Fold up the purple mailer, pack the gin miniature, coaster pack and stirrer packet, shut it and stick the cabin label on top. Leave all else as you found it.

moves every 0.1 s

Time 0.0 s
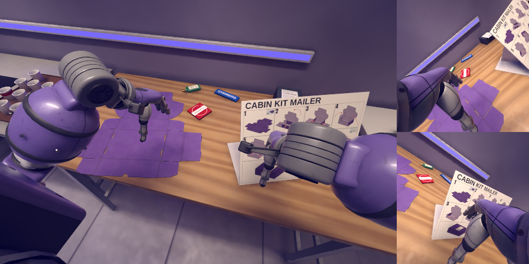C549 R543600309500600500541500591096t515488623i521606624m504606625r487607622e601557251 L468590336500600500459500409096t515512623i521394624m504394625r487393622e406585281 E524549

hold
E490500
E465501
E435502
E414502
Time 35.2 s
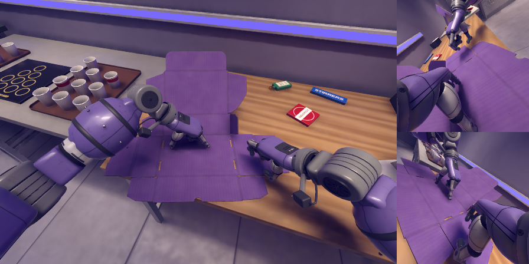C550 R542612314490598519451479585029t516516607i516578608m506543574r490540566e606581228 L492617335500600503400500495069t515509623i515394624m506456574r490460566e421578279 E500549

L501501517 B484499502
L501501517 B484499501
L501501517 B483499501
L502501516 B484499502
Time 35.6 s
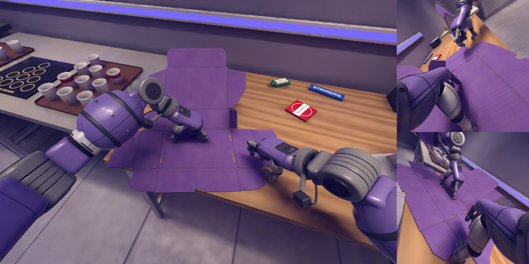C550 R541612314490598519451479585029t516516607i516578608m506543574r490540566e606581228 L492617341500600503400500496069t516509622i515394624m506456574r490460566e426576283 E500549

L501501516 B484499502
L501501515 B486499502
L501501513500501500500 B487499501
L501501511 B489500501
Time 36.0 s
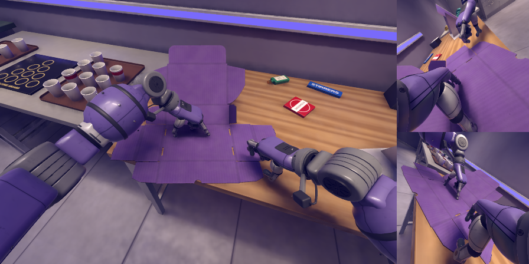C550 R541612314490598519451479585029t516516607i516578608m506543574r490540566e606582228 L492617347500600503400500496069t515509623i515394624m506456574r490460566e430574287 E500549

L501501510 B490500501
L500501508 B492500501
L500501506 B494499500
hold
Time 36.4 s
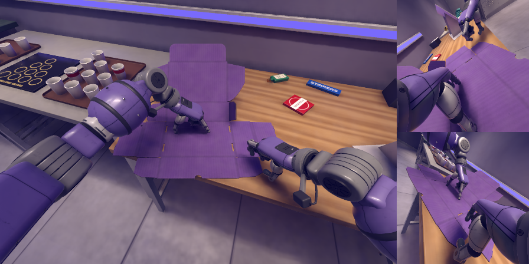C550 R541612314490598519451479585029t516516607i516578608m506543574r490540566e606582228 L493617351500600503400500497068t515508623i515394624m506456574r490460566e433572289 E500549

hold
Lt501500500
hold
hold
L500500500
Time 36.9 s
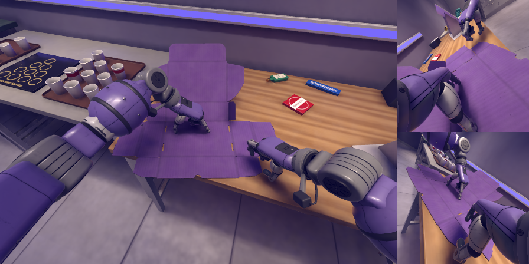C550 R541612314490598519451479585029t516516607i516578608m506543574r490540566e606581228 L493617351500600503400500497068t516508623i515394624m506456574r490460566e433572289 E500549

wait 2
Lt500502501
Lt500503500
hold
Lt500501499
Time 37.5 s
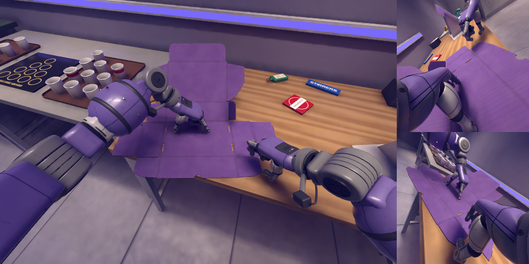C550 R541612314490598519451479585029t516516607i516578608m506543574r490540566e606581228 L493617351500600503400500497070t516510623i515394624m506456574r490460566e433572289 E500549

hold
Lt500499500
Lt500501501
Lt500502501
hold
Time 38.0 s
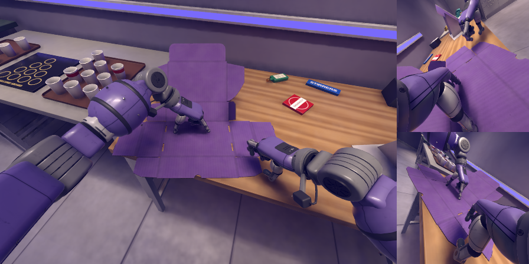C550 R541612314490598519451479585029t516516607i516578608m506543574r490540566e606581228 L493617351500600503400500497071t515511623i515394624m506456574r490460566e433572288 E500549

hold
R500505500 L500503500
R500511500 L499507499
R499516501 L498510499
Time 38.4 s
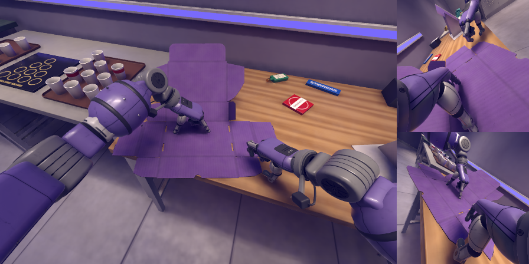C550 R542614314490598518451479585029t516516607i516578608m506543574r490540566e605582227 L493618351500600503400500497073t515513623i515394624m506456574r490460566e433572288 E500549

R499517501499499500500 L497513499
R499516501 L497514499500500501500
R499512502
R499508504
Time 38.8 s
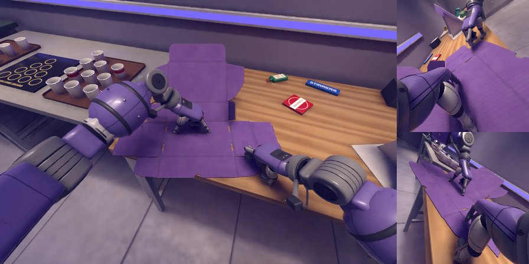C550 R541620314489598518451479585029t516516607i516578608m506543574r490540566e604584227 L493618351500600504400500497074t515513622i515393623m506456574r490460566e433572289 E500549

R497504506 Li501502501
R496503508
R495503511t500499500 Lt500498500
R496502509
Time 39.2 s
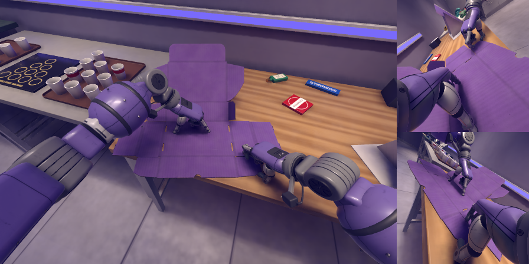C549 R540620317490598517451480585031t516515607i516578608m506543574r490540566e602585230 L493618351500600504400500497073t515513622i514393623m506456574r490460566e432573289 E500549

R497502508 Lt501498500i502503501
R498502505
Rt500503499 Lt501499500
Rt500504499 L498513499499500501500t501501500i503504502
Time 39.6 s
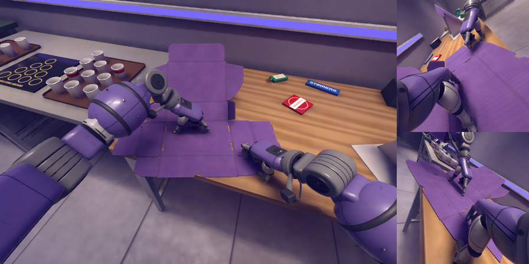C549 R540620318490598517451480585032t516513608i516578608m506543574r490540566e602586231 L493618351501600504400501496074t514513621i514393623m506456574r490460566e432573289 E500549

Lt501503499
Rt500505499
Li504504502
Rt500505498
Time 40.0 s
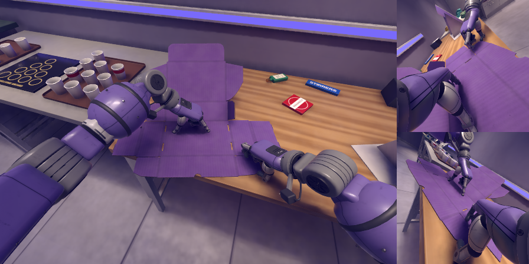C549 R540620318490598517450480585031t516514607i516578608m506543574r490540566e602586231 L493618352501600505400501496075t514515621i514395624m506456574r490460566e432573288 E500549

R498500504502500501500 Lt502501500
R498498504504500502500t500505498
R498494503507500504500
R498491502508500505500
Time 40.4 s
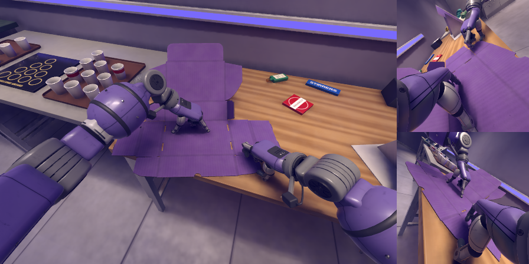C550 R540619318487597523451474583029t515516607i516578608m506543574r490540566e602585228 L492618352502600505400502496077t514517620i514394624m506456574r490460566e432573288 E500549

R497488502509500506500 Li505503502
R496487502509500506500
R495486502509501505500t501503499
R494485501509501505500t501502499
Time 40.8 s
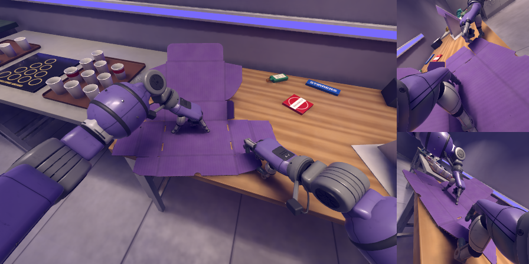C550 R538613318481592534454461579028t515518606i516578608m506543574r490540566e603585223 L492618352502600505400502496077t515518620i515395624m506456574r490460566e432573288 E500549

R492485500506500504500
R490487500t502501500
R497495495499501500500t502500500
R507506487497502499500t502499500 Li504502501
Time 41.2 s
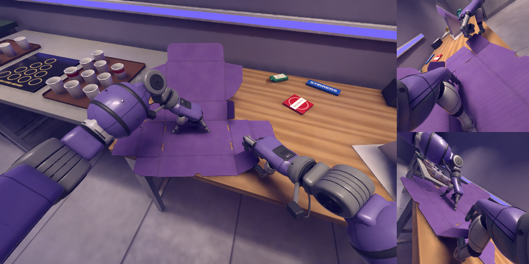C550 R537610316479591537455458579027t516519606i516578608m506543574r490540566e602586221 L493618352502600505400502496077t515518620i516395624m506456574r490460566e432573288 E500549

R512516486495502497500t502499500
R510521492493501496500t500498501
R508522501491499495500t499498501
R507518509490498494500
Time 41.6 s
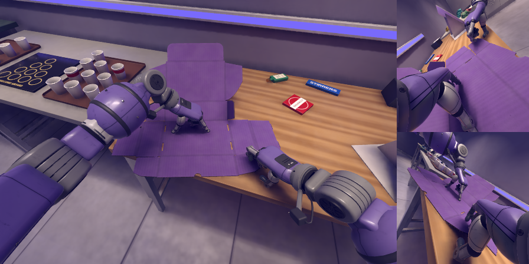C550 R541618313484595527453468582029t517517607i516578608m506543574r490540566e604584219 L493618352502600505400502496077t515518620i516395624m506456574r490460566e432573288 E500549

R503511512492499496500
R498505512496499498500
R495502511 Li503502501
R494501513500500500500
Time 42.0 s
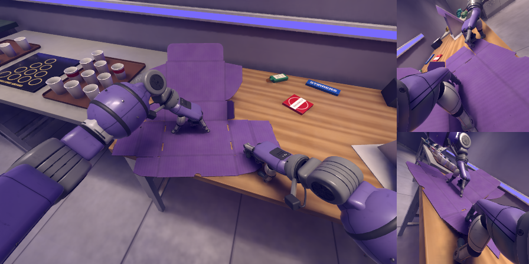C550 R540620317487597522451475583029t516516607i516578608m506543574r490540566e603584227 L493618352502600505400502496077t515518620i515395624m506456574r490460566e432573288 E500549

R488500509501502501500
R481500504502504501500t499499500 Lt501498501
R477500499502505501500
R475500498501505500500
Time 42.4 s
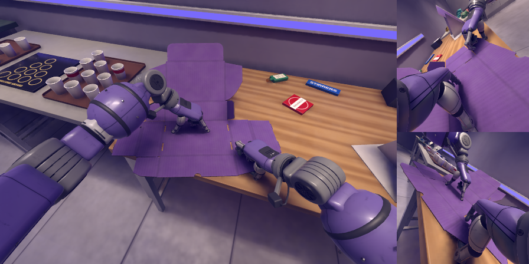C550 R533619319487596525456472585030t515516607i516578608m506543574r490540566e596591228 L493618352502600505400502496077t515518620i515395624m506456574r490460566e432573288 E500549

R474500498501505500500t501500500
R474499498501505501500
R474498498502505501500 Lt500498501
R475496499503505501500t503500500
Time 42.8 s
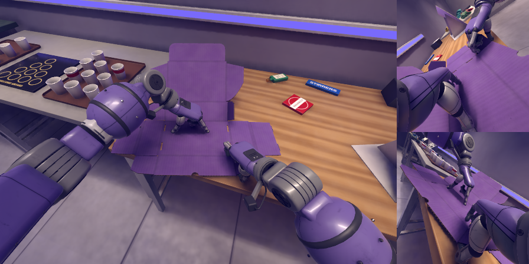C550 R523619318489596527462471588031t513515607i516578608m506543574r490540566e585599228 L492618352502600505400502496077t513518620i517395624m506456574r490460566e432573288 E500549

R480490503504507502500t504501499 Lt502498501
R489482507506510503500t505502499
R495476510509510503500 Lt504498501i502499500
R499475513510509503500t504503498 Lt505498501i503497499
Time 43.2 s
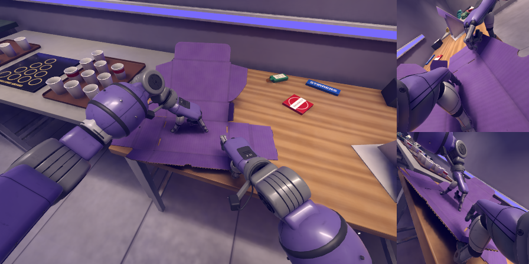C550 R520612320489592537473461588032t515514608i516578608m506543574r490540566e575603225 L492618352503600505400503496076t512518619i515398625m506456574r490460566e432573288 E500549

R499477517509507503500t504504498
R499480520509506503500 Lt505499501i503496499
R499484522507505502500t504503498 Lt505498501i503495498
R500487523504505501500 Lt506498501
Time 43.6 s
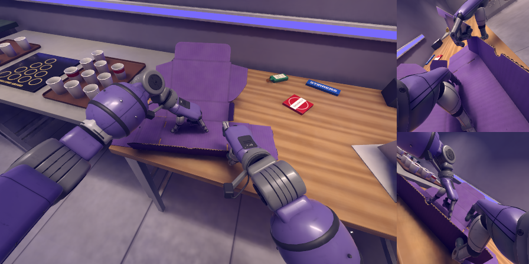C550 R520605328490587547482451585030t519516607i516578608m506543574r490540566e570605227 L492618352503600505400503496076t513517619i515397625m506456574r490460566e432573288 E500549

R501491525502504500500 Lt506499501i503495498
R502495526t499502498 Lt506500501
R505499510501500500500 Li503494498
R509501488500498500500t498502499 Li505494498
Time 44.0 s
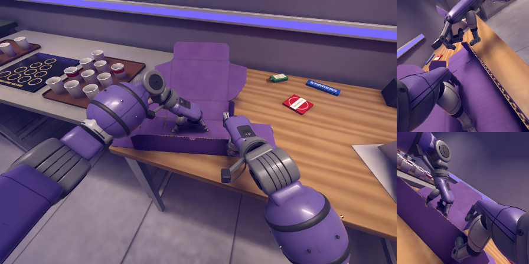C550 R520604333490587549484450585028t519518606i516578608m506543574r490540566e567606233 L492618352502600505400502496077t514518620i513396624m506456574r490460566e432573288 E500549

R514499475498494499500t497501499 Li506494498
R518495472494488498500t496500499 Li506493498
R520491475490484496500
R520489477488482496500t498499500 Li506494498
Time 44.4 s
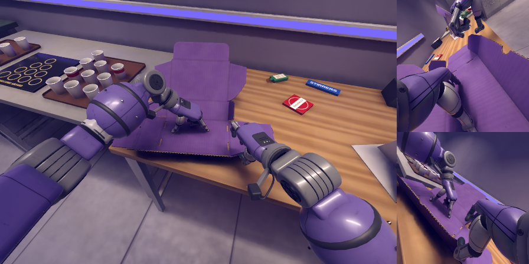C550 R527601321487591538468459585027t516519606i516578608m506543574r490540566e582600229 L492618352502600505400502496078t515518620i514394623m506456574r490460566e432573288 E500549

R515491483490485497500t499498501 Li507495498
R508496492t500498501 Li507495498
Li507494498
Rt501499500
Li507494497
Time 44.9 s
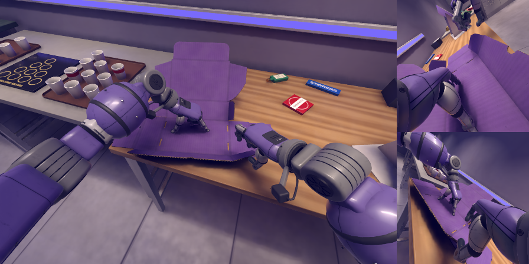C550 R530600318485594531459465584029t516516607i516578608m506543574r490540566e593593231 L492618352502600505400502496078t515518620i515394624m506456574r490460566e432573288 E500549

hold
R501500501
Li506493497
R501500501 Li507493497
hold
Li507492497
hold
Ri500501500
Rt501494506i500509504m500502507r500500502
Rt501480512i500527506m498518528r499504520
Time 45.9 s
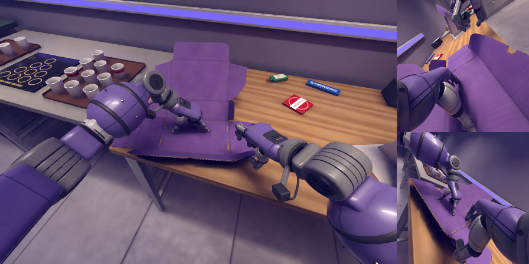C550 R530600318485594531459465584035t517513610i516583610m506544578r490540567e593593232 L492618352501600505400502495078t515518620i516393623m506456574r490460566e432573288 E500549

Rt501464510i503540502m498554540r497534545
Rt498456496i505538496m498576528r495571542 Lt503500500i506493497
Rt496466488i505523494m500570505r497584517 Li506493497
Rt497483489i503513495r501559495
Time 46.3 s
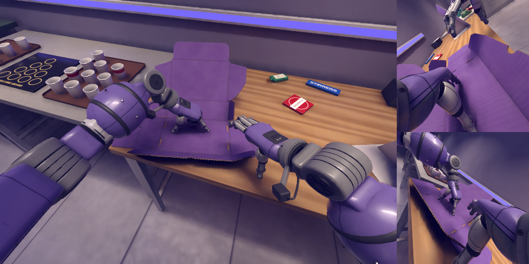C550 R530600318485594531459465584096t515467610i520625609m504622612r486615612e594593232 L492618352501600505400502495078t515518620i516393623m506456574r490460566e432573288 E500549

Rt500495495 Li506493497
Rt501498498m500504498r501509495
R500502502500499500500t501504503i500496503m500497503r500498503
R500504507501496500500t500510508i500490508m500491509r500491508
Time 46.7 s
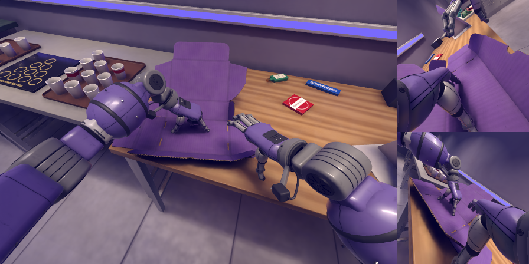C550 R530600318484594531458465584096t515466609i521628609m504628610r487628607e594593232 L492618352501600505400502495078t515517620i516393623m506456574r490460566e432573288 E500549

R499507512501493500500t500512509i500487510m500489510r500489509
R499508514502492500500t500510507i500488509m500488509r500488509
R499508514502491501500t500506504i500488508m500487508r500488508
R499508514502491501500t500504502i500488507m500487507r500488507 Li505493497
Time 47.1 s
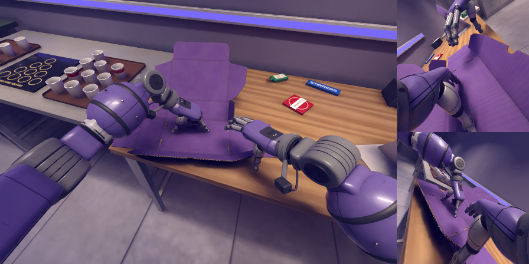C550 R529603324480593531448463577096t515478618i521613620m504613622r488612619e596590235 L492618352501600505400502495078t515517620i516393623m506456574r490460566e432573288 E500549

R499507514502491501500t500503502i500488506m500488505r500487504
R498505514501491500500t500504502i500488504m500488502r500488502
R498501514500491499500t500507504i500490502m500489501r500489500
R495494514497489497500t500508504i500491501m500488500r500488500
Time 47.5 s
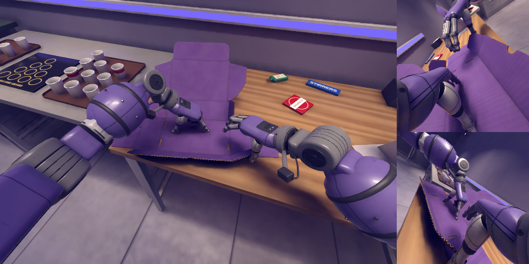C550 R528604329477593529438463570096t515483621i521598625m504598625r488597622e599587241 L492618352501600505400502495078t515517620i515393623m506456574r490460566e432573288 E500549

R491490514495487494500t500501500i500489500m500488500r500488500
R485490512494483491500t500499499i500488500m500488500r500488500
R481492509494479489500i500489500m500488500r500488500
R478494507494477487500i500488500m500488500r500489500
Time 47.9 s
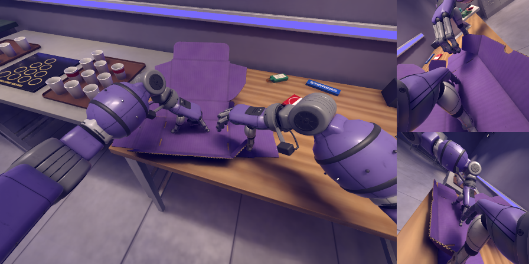C550 R522601333484597516419478554086t515482620i521584625m504583625r488582622e597581257 L492618352501600505400502496078t514518620i515393623m506456574r490460566e432573288 E500549

R475497505494478487500t500506502i501500500m500501500r500497500
R474500502496480488500t500512504i500499500m500503500 Li505494497
R475502500499483490500t500513504m500504500
R477504499502487494500t500513504i499496499m500498499r500499500
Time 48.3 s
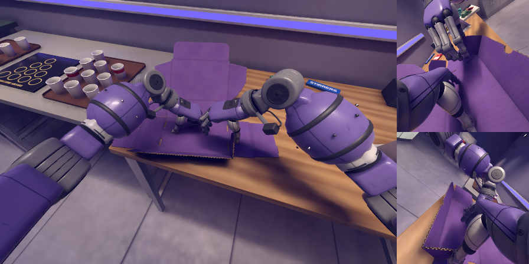C550 R512601333497599510405494530076t515492624i521582626m504583625r488580622e587577272 L492618352501600505400502496078t515518620i515393623m506456574r490460566e432573288 E500549

R478507497504491498500t500513503i500492499m500493499r500497500
R480510494504492500500t500512502i500492499m500493499r500494500
R481512491504493500500t500511502i500494500m500494500
R485514490504494500500t500510501i500495500m500495500r500495500 Lt503499500
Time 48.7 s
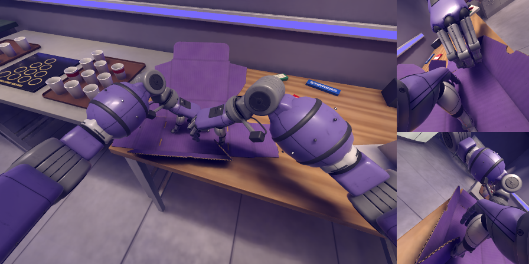C550 R504604330497599515402494519056t515504626i521573625m504576625r488575622e582579274 L492618352501600505400502496078t515518619i515393623m506456574r490460566e432573288 E500549

R489515489503495500500t500508500i500496500m500496500
R493514489502496501500t500503500i500498500m500498500r500502500
R499509493t501503499i500498500m500498500r500503500
R512497502498503500500t501505500i500497500
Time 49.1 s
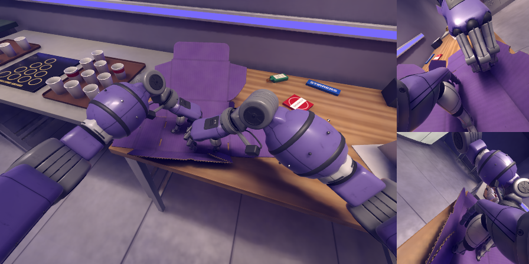C550 R502609326496598518401493514046t515510626i521570625m504572624r488576622e582582272 L492618352502600505400502496078t514517619i515393623m506456574r490460566e432573288 E500549

R524485512496507500500t501506499i500496499
R531479517495508500500t501507499m500499500
R527482515496507501500t500508498i500497499m500498499
R517489510t500503499i500508502m500504501
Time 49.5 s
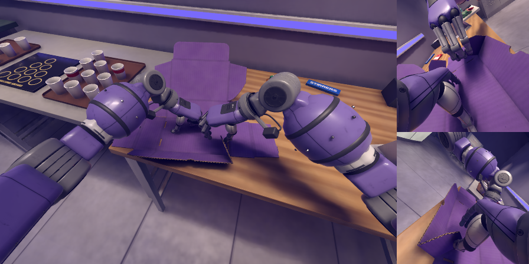C550 R513601332497599513403494525035t516519625i521566624m504571624r488576622e587577272 L492618352502600505400502496078t515517619i515393623m506456574r490460566e432573288 E500549

R508498504503501499500t499501499i500509502
R508504501515500495500
R511508501527500492500
R513509500534500490500
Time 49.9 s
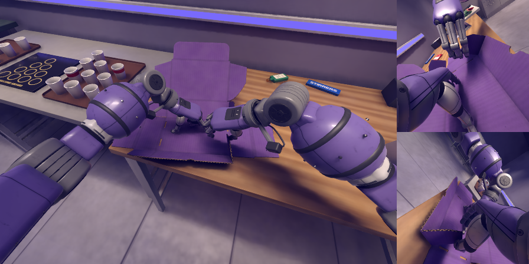C550 R517603333504593537403495524042t515518624i521575626m504575625r488576622e591578267 L492618352502600505400502496078t514517619i515393623m506456574r490460566e432573288 E500549

R513509501534499490500
R513510501534499490500
R514511502534499490500
R514512503535499490500
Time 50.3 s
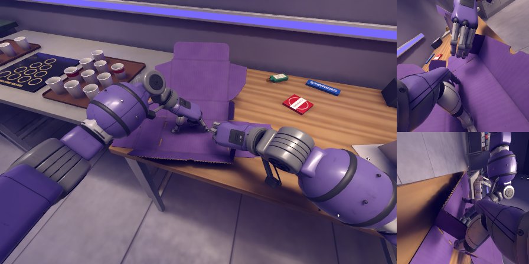C550 R523606335515563576402498521042t515518624i521575626m504575625r488576622e597583253 L492618352502600505400502496078t514517619i515393623m506456574r490460566e432573288 E500549

R513510503531499491500
R507506501518500494500
R503503501
hold
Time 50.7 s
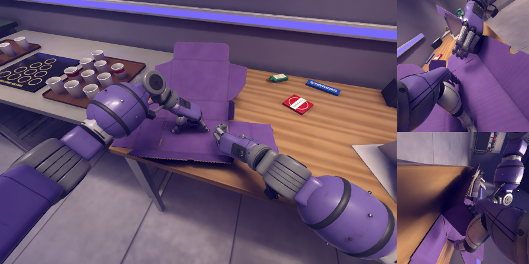C550 R525607336518544588402500520042t515518624i521575626m504575625r488576622e597588242 L492618352502600505400502496078t514517619i515393623m506456574r490460566e432573288 E500549

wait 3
B500501499
R501501500500499500500 L502512495498500502500 B501503497
R502501499 L502512493 B502506495
R503501499500498500500 L502511492498499502500i505495498 B504509493
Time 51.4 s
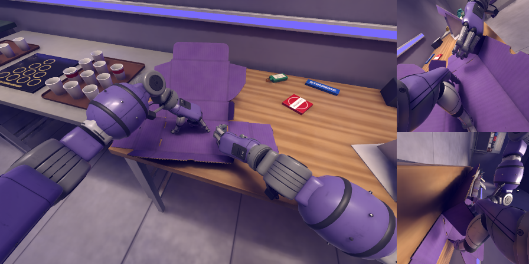C550 R526607336518544588402500520042t515518624i521575626m504575625r488576622e597588242 L492618351502600505400502495079t514518618i515392623m506456574r490460566e431573288 E500549

R503500499 L503511492 B505511491
R503500499500498500500 L503511492499499502500i505496498 B505513490
R503500498500498500500 L503511491499499502500i505496498 B505514489
R504501497500497500500 L503512490499498502500 B505515489
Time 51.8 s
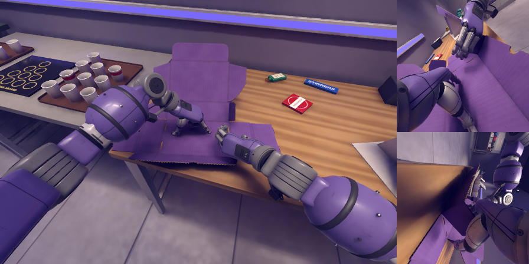C550 R527607335515544589401500517042t515518624i521575626m504575625r488576622e600585241 L493618349502600505400502492079t515518619i516392623m506456574r490460566e430575286 E500549

R504501498 L503512491498498502500i504496498 B505514489
R504501498500498500500 L503511491 B505513490
R504500498500498500500 L502511492498499502500i504497498 B504512491
L502512493 B503510492
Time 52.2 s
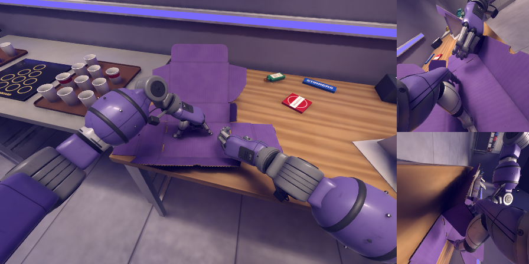C550 R528607334513544589401500514042t515518624i521575626m504575625r488576622e602583240 L494618347501600505401502489079t515517619i516391623m506456574r490460566e429576285 E500549

R502500500499499500500 L501511494 B502507494
L500511495499500502500i503497499 B502503497
Lt503500501i503498499
hold
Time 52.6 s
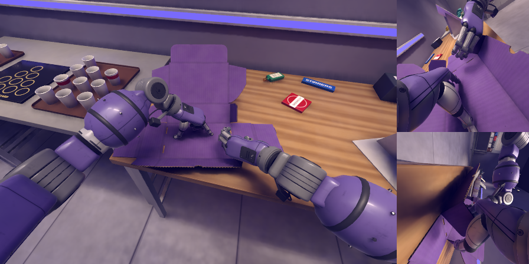C550 R529607334512544589401500513042t515518624i521575626m504575625r488576622e603582241 L495618346501600505401502488079t515517619i516391622m506456574r490460566e429576284 E500549

hold
Li503498499
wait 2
R500501500 L501506499499500501500i502498499
R501501500 L501511497498501502500
R501501500 L501512497i502498499
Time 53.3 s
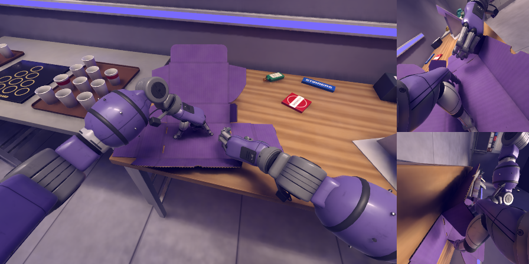C550 R529607334512544589401500513042t515518624i521575626m504575625r488576622e603582241 L495618346501600505401502488080t515519619i516392623m506456574r490460566e429576284 E500549

L500512496
Lt502498501
L500512497
R500502501t500503500i500497500m500497500r500497500
R500506504t501507499i500496499m500498499
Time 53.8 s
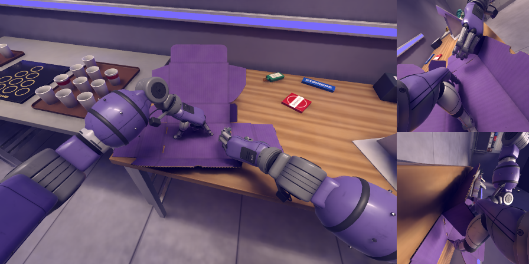C550 R529607334512544589401500513039t515520624i521574626m504574625r488575622e603582241 L495618346501600505401502489080t515519619i515392623m506456574r490460566e429576285 E500549

R500511507t500502500i500498500m500498500r500498500
R500512509t500507499i500496499m500498499
R501509510t500498500i500501500m500499500
R501503513
